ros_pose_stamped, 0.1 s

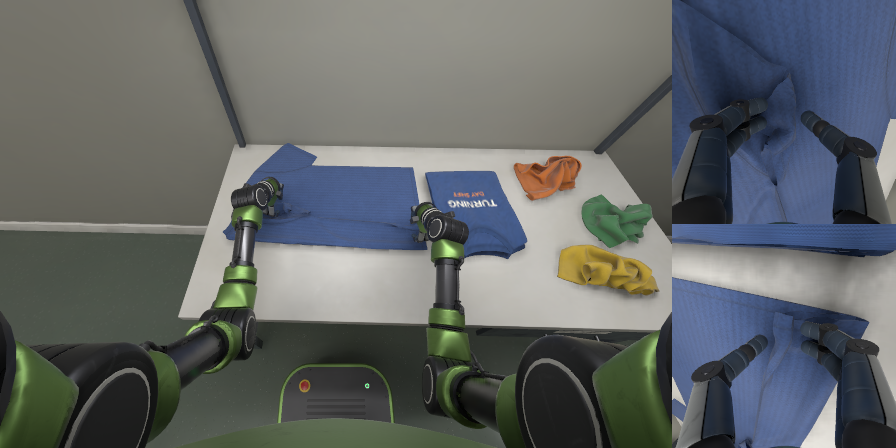R 594 -269 834, 30 -1 -95, -93 -21 -29, 36, tips 0 -27 145, 12 26 146, -12 26 146. L 692 211 835, 30 -1 -95, 90 -32 29, 37, tips 0 28 146, 12 -26 147, -12 -27 146. Base. Head 0 57. Camera 103 0 1622, 54 0 -84, 0 -100 0
right_pose: {position: {x: 0.5939, y: -0.2692, z: 0.8341}, orientation: {x: -0.768, y: 0.623, z: -0.121, w: 0.093}}
right_gripper: {position: 0.0361}
right_thumb: {thumb_x: 0.0000, thumb_y: -0.0270, thumb_z: 0.1453}
right_index: {index_x: 0.0115, index_y: 0.0262, index_z: 0.1462}
right_middle: {middle_x: -0.0115, middle_y: 0.0261, middle_z: 0.1463}
left_pose: {position: {x: 0.6918, y: 0.2106, z: 0.8346}, orientation: {x: 0.803, y: 0.577, z: 0.120, w: 0.092}}
left_gripper: {position: 0.0369}
left_thumb: {thumb_x: 0.0000, thumb_y: 0.0277, thumb_z: 0.1456}
left_index: {index_x: 0.0115, index_y: -0.0260, index_z: 0.1465}
left_middle: {middle_x: -0.0115, middle_y: -0.0266, middle_z: 0.1465}
base: {forward: 0.0000, left: 0.0000, turn_left: 0.000}
head: {pan: 0.001, tilt: 1.000}

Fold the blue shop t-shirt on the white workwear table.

right_pose: {position: {x: 0.6025, y: -0.2693, z: 0.8348}, orientation: {x: -0.758, y: 0.621, z: -0.158, w: 0.122}}
right_gripper: {position: 0.0358}
right_thumb: {thumb_x: 0.0000, thumb_y: -0.0269, thumb_z: 0.1452}
right_index: {index_x: 0.0115, index_y: 0.0265, index_z: 0.1461}
right_middle: {middle_x: -0.0115, middle_y: 0.0258, middle_z: 0.1462}
left_pose: {position: {x: 0.7054, y: 0.2076, z: 0.8353}, orientation: {x: 0.796, y: 0.572, z: 0.158, w: 0.119}}
left_index: {index_x: 0.0115, index_y: -0.0265, index_z: 0.1468}
left_middle: {middle_x: -0.0115, middle_y: -0.0264, middle_z: 0.1464}
base: {forward: -0.0001, left: -0.0002, turn_left: 0.000}
